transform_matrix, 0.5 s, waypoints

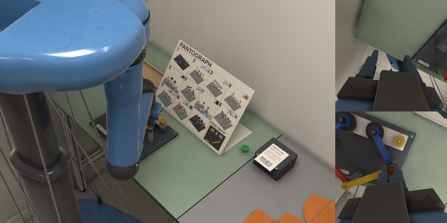R 313 -146 899, 20 3 -98, 17 -98 1, 15. L 368 254 943, 0 0 -100, -1 -100 0, 60. Base. Camera -679 -744 2146, 62 33 -72, 47 -88 0
right matrix: 0.963 0.175 0.203 0.313 0.172 -0.985 0.030 -0.146 0.206 0.006 -0.979 0.899; gripper: 0.015
left matrix: 1.000 -0.007 -0.001 0.368 -0.007 -1.000 -0.001 0.254 -0.001 0.001 -1.000 0.943; gripper: 0.060
base: 0.000 0.000 0.000

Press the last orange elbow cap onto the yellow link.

right matrix: 0.963 0.174 0.206 0.313 0.170 -0.985 0.038 -0.147 0.210 -0.002 -0.978 0.894; gripper: 0.028
left matrix: 1.000 -0.007 0.000 0.368 -0.007 -1.000 -0.001 0.254 0.000 0.002 -1.000 0.943
